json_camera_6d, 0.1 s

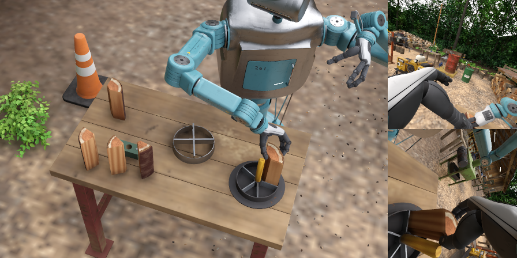R 281 85 1781, 11 89 44, 91 -27 32, 49, tips 15 15 124, 21 79 126, 5 79 126. L 481 -187 1671, -80 58 14, -37 -67 65, 96, tips 15 12 123, 21 -106 124, 4 -106 125. Base. Camera 2391, 3 -62 -79
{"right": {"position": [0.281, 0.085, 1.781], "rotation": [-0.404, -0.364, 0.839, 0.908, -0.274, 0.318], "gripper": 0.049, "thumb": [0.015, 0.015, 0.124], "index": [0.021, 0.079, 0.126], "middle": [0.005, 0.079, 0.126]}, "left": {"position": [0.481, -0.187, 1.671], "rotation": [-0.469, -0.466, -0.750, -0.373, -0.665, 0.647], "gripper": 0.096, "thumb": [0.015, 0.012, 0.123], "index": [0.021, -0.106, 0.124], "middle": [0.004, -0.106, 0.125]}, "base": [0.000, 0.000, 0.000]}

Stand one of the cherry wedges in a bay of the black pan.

{"right": {"position": [0.280, 0.084, 1.780], "rotation": [-0.404, -0.364, 0.839, 0.907, -0.274, 0.318], "gripper": 0.051, "thumb": [0.015, 0.014, 0.125], "index": [0.021, 0.081, 0.126], "middle": [0.005, 0.081, 0.126]}, "left": {"position": [0.481, -0.188, 1.671], "rotation": [-0.469, -0.466, -0.750, -0.374, -0.665, 0.647], "gripper": 0.096, "thumb": [0.015, 0.012, 0.123], "index": [0.021, -0.106, 0.124], "middle": [0.004, -0.106, 0.125]}, "base": [0.000, 0.000, 0.000]}
